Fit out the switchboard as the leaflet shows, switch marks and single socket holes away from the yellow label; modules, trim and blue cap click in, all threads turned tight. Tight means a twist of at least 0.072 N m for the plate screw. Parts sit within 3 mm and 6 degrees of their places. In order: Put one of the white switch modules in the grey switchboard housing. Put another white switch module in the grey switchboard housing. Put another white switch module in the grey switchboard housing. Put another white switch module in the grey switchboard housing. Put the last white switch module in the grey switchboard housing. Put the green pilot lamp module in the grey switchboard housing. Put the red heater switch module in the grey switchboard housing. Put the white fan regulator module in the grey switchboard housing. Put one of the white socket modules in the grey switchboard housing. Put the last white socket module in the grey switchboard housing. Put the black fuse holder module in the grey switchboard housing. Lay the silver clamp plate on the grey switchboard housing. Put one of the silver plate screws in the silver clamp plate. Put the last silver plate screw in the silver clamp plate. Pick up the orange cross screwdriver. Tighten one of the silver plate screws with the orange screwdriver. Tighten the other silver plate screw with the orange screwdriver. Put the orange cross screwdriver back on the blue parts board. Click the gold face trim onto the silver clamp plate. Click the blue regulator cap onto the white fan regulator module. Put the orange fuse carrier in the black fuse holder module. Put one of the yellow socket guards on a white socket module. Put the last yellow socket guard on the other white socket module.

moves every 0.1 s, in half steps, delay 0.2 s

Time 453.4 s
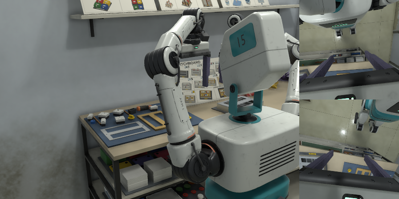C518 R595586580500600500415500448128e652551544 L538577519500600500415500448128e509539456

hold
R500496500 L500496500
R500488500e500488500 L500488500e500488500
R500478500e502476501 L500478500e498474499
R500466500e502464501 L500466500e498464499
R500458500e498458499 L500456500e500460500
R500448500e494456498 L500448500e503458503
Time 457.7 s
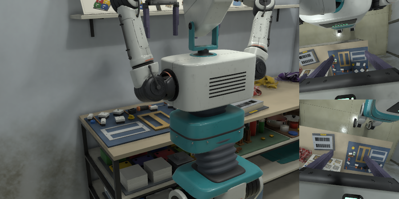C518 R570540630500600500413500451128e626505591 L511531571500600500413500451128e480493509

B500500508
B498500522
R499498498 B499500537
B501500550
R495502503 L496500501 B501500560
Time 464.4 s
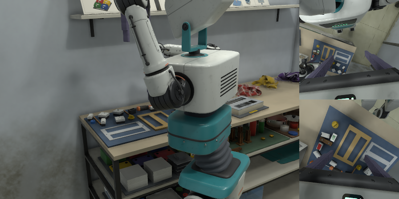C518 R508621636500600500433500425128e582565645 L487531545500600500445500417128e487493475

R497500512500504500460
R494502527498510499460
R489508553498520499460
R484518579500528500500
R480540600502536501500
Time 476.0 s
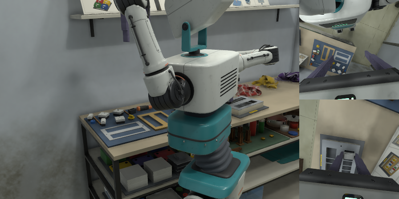C518 R615642674500600500440500580046e645563607 L487531544500600500445500417128e487493475

R499504504
hold
hold
hold
R498504501
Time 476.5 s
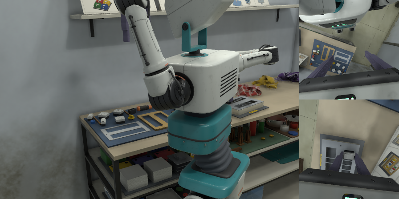C518 R614642675500600500440500580046e645563607 L487531544500600500445500417128e487493475

R496504501
hold
R496504501
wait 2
R496504499
R495504496
hold
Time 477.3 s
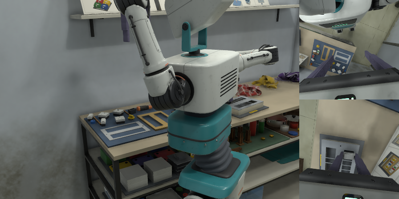C518 R614642675500600500440500580046e645563607 L487531544500600500445500417128e487493475

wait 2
R499504498
R499504496
hold
R501504496
hold
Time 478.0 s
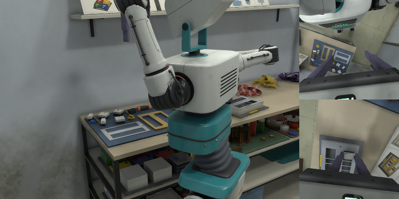C518 R613642674500600501440499580046e645563607 L487531545500600500445500417128e487493475

hold
hold
hold
R501508502
R501516502
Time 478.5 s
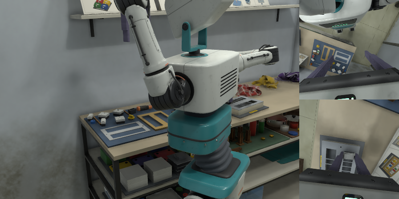C518 R614643674500600500440500580046e645563607 L487531545500600500445500417128e487493475

R501526502
R502532501
R502526501
hold
R501508502
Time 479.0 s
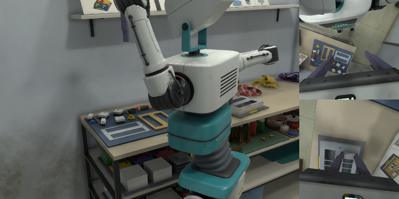C518 R614646674500600500440500580046e645563607 L487531544500600500445500417128e487493475

R501500502
R502498501
Re500504500
hold
hold
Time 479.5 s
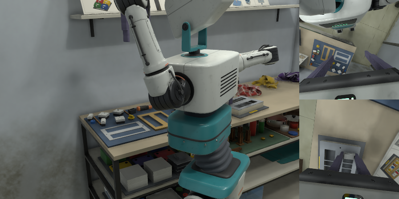C518 R614646674500600500440500580046e645563607 L487531545500600500445500417128e487493476

R501498502500500500513
hold
hold
hold
R502498501
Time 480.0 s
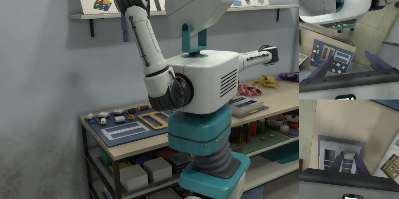C518 R614646674499600500440500580046e645563607 L487531545500600500445500417128e487494476

hold
R500498500
R498486499
R494472500
R479464502500494500500
R459468505500488500500
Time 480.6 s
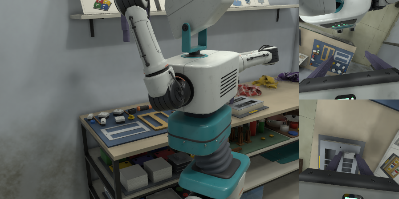C518 R614644674500600500440500580059e645563607 L487531545500600500445500417128e487494476

R429482509500480500500e477504537
R401494513500474500500e464508552
R385500515500470500500e453510562
R382500514500468500500e444514567
R377498515500468500500
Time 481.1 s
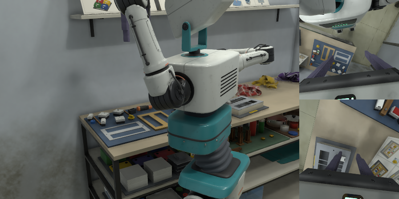C518 R595638676500600500428500569059e638564617 L487531545500600500445500417128e487493475

R377500517500468500500
R379502516500468500500
R379500516502466501500
R377500517502466501500
R379500516501468502500
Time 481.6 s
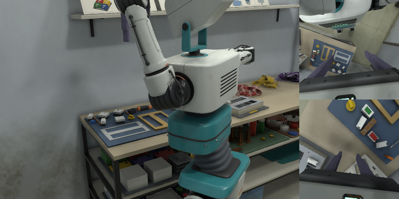C518 R562638681501600499410501544059e617566635 L487531545500600500445500417128e487493475

R390502515501472502500
R405506513502474501500
R431512508500482500500e439500516
R459516505500490500500
R482512505502494501500
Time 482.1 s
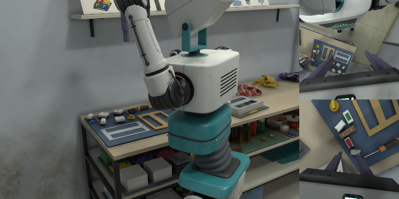C518 R533639684500600500402500517059e594569644 L487531545500600500445500417128e487493475

hold
R500500500
hold
hold
R500524500
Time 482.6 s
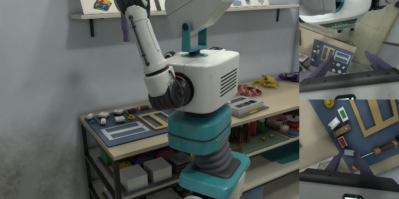C518 R529641685500600500401500514059e592569644 L487531545500600500445500417128e487493475

R500548500
R500548500
R500532500
R502516501
hold
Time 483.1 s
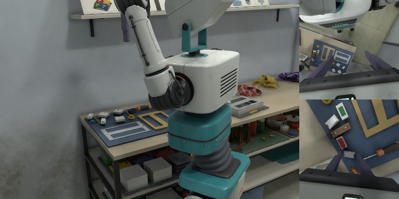C518 R529649685500600500401500514059e591571644 L487531545500600500445500417128e487493475

hold
R500500500
R500500500500500500460
R500500500500500500460
R500500500500500500460
hold
R500500500500500500490
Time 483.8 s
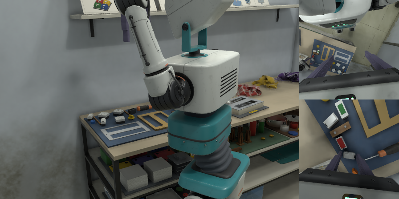C518 R529651685500600500401500514051e591571644 L487531545500600500445500417128e487493475

R500500500500500500490
R500498500500500500490
R500484500
R500466500
R504442499500502500500
R513426497500504500500
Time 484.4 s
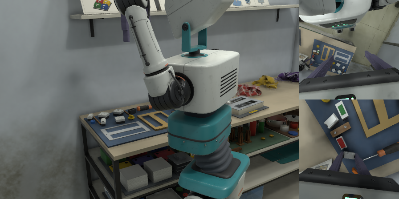C518 R529647685500600500401500514046e592571644 L487531545500600500445500417128e487493475

R537438496500510500500
R562460495498516499500
R589482494498522499500
R610496492500528500500
R623500491500532500500
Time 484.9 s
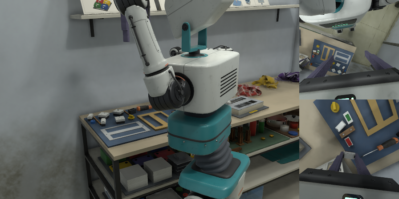C518 R542634684500600500403500526046e604567641 L487531545500600500445500417128e487493475

R626500490498532499500
R626500490498532499500
R624500489498532499500
R624500489498530499500
R625500492498532499500e562498441
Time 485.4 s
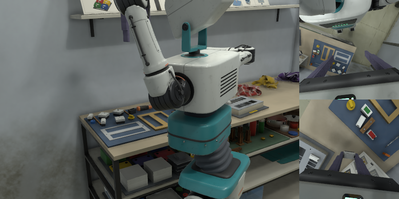C518 R576634681500600500416499554046e629565627 L487531545500600500445500417128e487493475

R626502490500532500500e554502442
R621502491501530498500e548498441
R610502492501528498500e537500450
R596506492498524499500
R566514494498518499500
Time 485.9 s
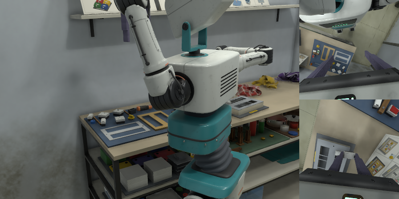C518 R609634679499600500434499575046e643564611 L487531545500600500445500417128e487493475

R538520498501510498500
R516514501
hold
hold
hold
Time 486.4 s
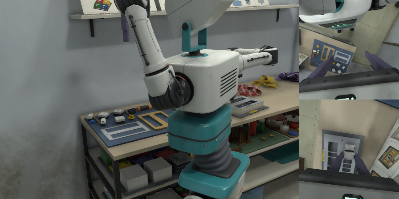C518 R619637678500600500441500581046e645564607 L487531545500600500445500417128e487493475

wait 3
R498510499500502500500
R498520499
R500520500
R500516500
R500512500
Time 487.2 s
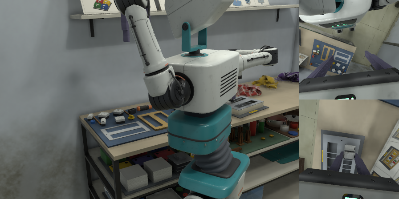C518 R619640678500600500442500581046e645564608 L487531545500600500445500417128e487493475

R500508500
R500506500
R500506500
hold
hold
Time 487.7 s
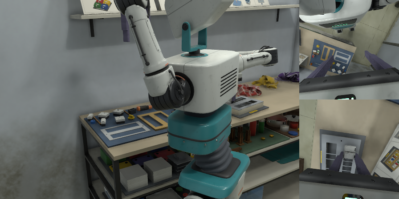C518 R619643678500600500442500581046e645564608 L487531545500600500445500417128e487493475

hold
R498506499
R498514499
R498524499
R498530499
R498524499
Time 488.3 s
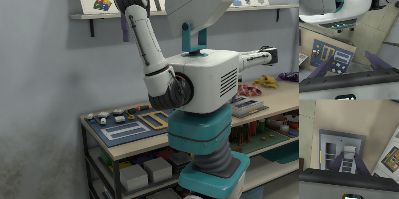C518 R619645678500600501442500581046e645565608 L487531544500600500445500417128e487493475

hold
R501508498
R501500498e503508497
R499498498
hold
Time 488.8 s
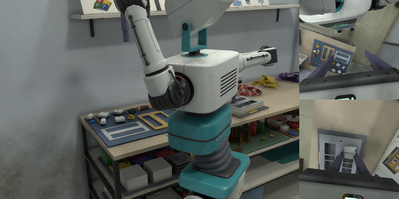C518 R619646678500600500442500581046e645565608 L487531545500600500445500417128e487493475

hold
hold
R498498499500500500510
R498498499500500500509
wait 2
R500496500
R500482500
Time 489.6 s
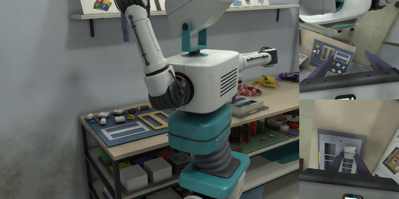C518 R619646678500600500442500581055e645565608 L487531545500600500445500417128e487493475

R498468499499504502500
R487466494499518502500
R472470490498534499500
R452482484498556499500e496498507
R435494480500576500500e496502507
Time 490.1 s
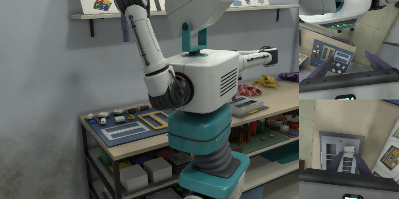C518 R617640677499600500450499586055e645564608 L487531545500600500445500417128e487493475

R424500476500590500500e492502512
R420500473500596500500e489502518
R420500473500598500500e486500521
R418500475499598502500e483498524
R418500473499598502500e479504529
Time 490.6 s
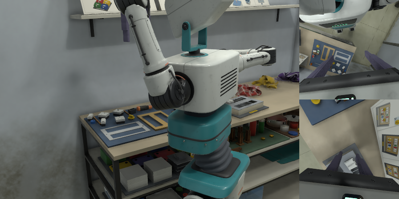C518 R598638671501600500524499597055e642564612 L487531545500600500445500417128e487493475

R418500473499598502500
R418500475499600502500
R418500473500600500500
R418500473500598500500
R418500473499598502500
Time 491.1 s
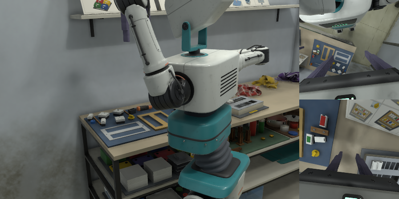C518 R576638664500600500592500539055e635564621 L487531545500600500445500417128e487493475

R418500475499598502500
R420500475499596502500
R427502477500590500500
R438504478500578500500
R454512485499556502500
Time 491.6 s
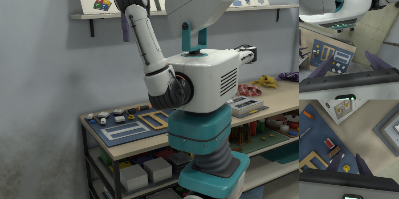C518 R553638657500600500587500451055e622565632 L487531545500600500445500417128e487493475

R474518490499534502500
R489514495500516500500
hold
hold
hold
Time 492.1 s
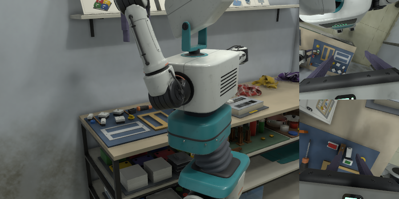C518 R545641654500600500563500422055e617566635 L487531545500600500445500417128e487493475

hold
R500500500500500500482
hold
hold
hold
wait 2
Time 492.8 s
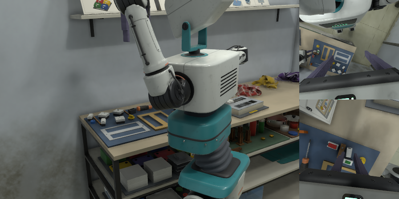C518 R545641654500600500563500422037e617566635 L487531545500600500445500417128e487493475

R499512502
R498536501
R500548500
R500542500
R500524500
R500510500
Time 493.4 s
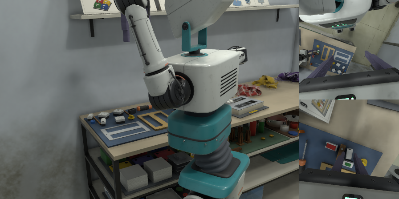C518 R545648654500600500563500422037e616567636 L487531545500600500445500417128e487493475

hold
hold
hold
R500500500499500502463
hold
hold
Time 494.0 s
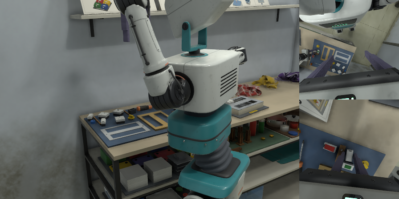C518 R544651654500600500563500422037e616567636 L487531545500600500445500417128e487493475

hold
hold
hold
R500490500
R500474500
R504452501500498500500
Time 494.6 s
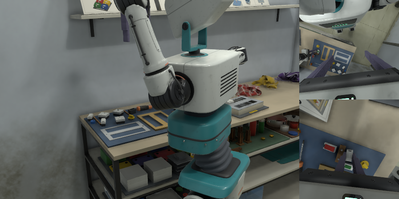C518 R545650654499600500563500422024e616567635 L487531545500600500445500417128e487493475

R507428504501496498500
R524430509499488498500
R550452520498478499500
R579476535500468500500e554500463 Le500502500
R602490545500458500500e561504453
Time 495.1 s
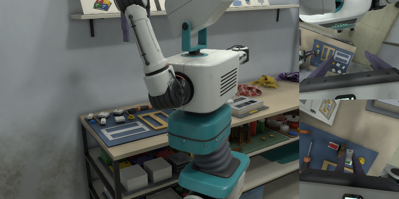C518 R548636655500600500568500427024e622565632 L487531545500600500445500417128e487493475

R613500549500450500500e562502449
R621502551501448498500
R620500553501448498500
R620500553501448498500
R618500552502448499500e528500466
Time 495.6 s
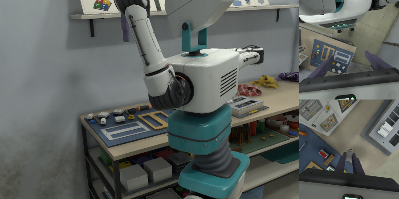C518 R578634668500600499592500462024e637565619 L487531545500600500445500417128e487493475

R619500550502448501500e519502476
R619500550500446500500e513504483
R620500553502446499500
R620500553502448499500
R618500552502448499500
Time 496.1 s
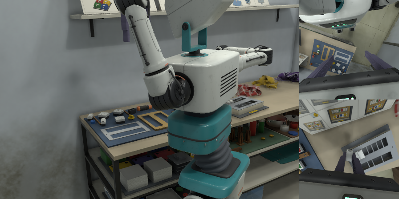C518 R610634682499600499599501510024e641565613 L487531545500600500445500417128e487493475

R611502550502450499500
R602504545503454497500e474504534
R579510537501464496500e469510535
R549518524501478496500
R525516515501488496500
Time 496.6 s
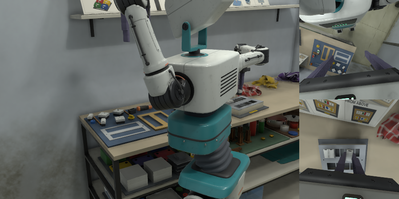C518 R641634694499600499585501552024e635566621 L487531545500600500445500417128e487493475

R509508507
hold
hold
hold
hold
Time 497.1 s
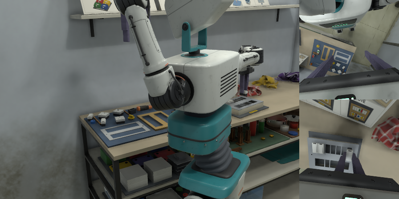C518 R646637697500600500581500558024e633566623 L487531545500600500445500417128e487493475

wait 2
R499510502
R498522501
R498522501
R500516500
R500510500
R500508500
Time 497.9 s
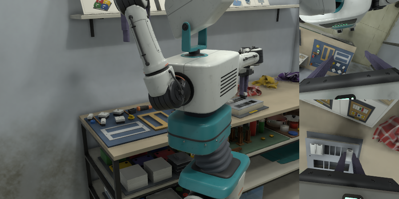C518 R645641697500600500581500558024e633567623 L487531545500600500445500417128e487493475

R498508499
R500506500
hold
hold
R500508500
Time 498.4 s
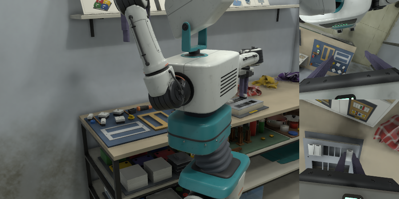C518 R646643697500600500581500558024e632567623 L487531545500600500445500417128e487493475

R500514500
R500522500
R500530500
R500526500
hold
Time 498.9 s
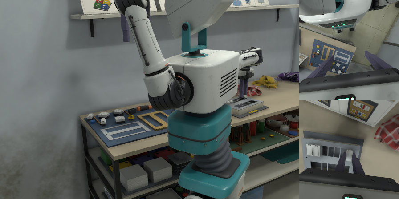C518 R645645697500600500581500558024e632568624 L487531544500600500445500417128e487493475

R500508500
R500500500
R500498500
hold
hold
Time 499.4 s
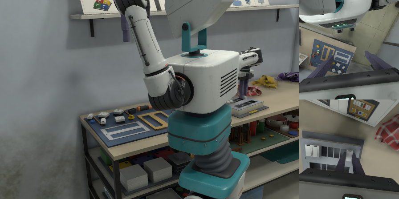C518 R645646697500600500581500558024e632567624 L487531545500600500445500417128e487493475

R500498500500500500513
hold
hold
hold
R500492500
R498478499
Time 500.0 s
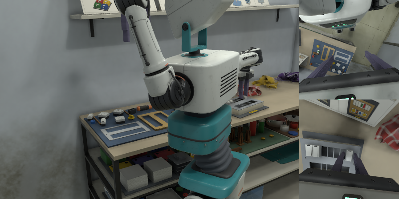C518 R645646697500600500581500558037e632567624 L487531545500600500445500417128e487493475

R487466494500498500500
R470460487
R446468478500498500500e529496471
R420484467500496500500e530502467
R399496461499494502500
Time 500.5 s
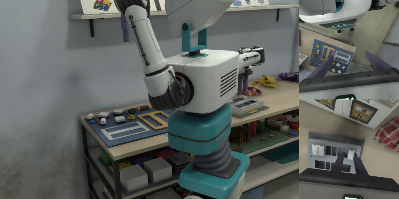C518 R641638695500600500581500559037e636566619 L487531545500600500445500417128e487493475

R387500460499492502500
R380502462498492501500
R379502466498494501500
R378502470498494501500e486506519
R378500476499494502500
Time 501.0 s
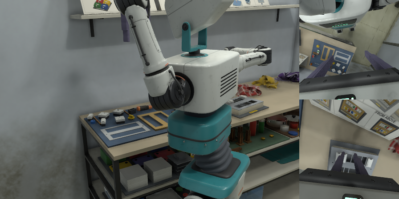C518 R612637685501600501577499564037e639565616 L487531545500600500445500417128e487493475

R378500484499492502500
R376500490498492501500
R377500494498494501500
R377502501499494502500
R377500507499494502500
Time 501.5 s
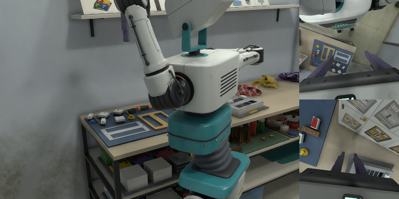C518 R578637680501600500573500569037e628566627 L487531545500600500445500417128e487493475

R376500513500492500500
R382502514502492501500
R392502515501494502500
R417508514e428500527
R445516510500498500500e452498516
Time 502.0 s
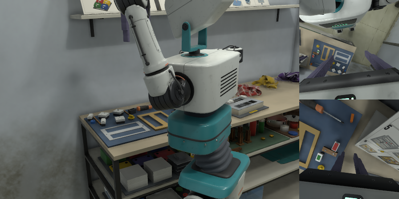C518 R545637683500600500568500573037e604568641 L487531545500600500445500417128e487493475

R472516504502498501500
R489508503
hold
hold
hold
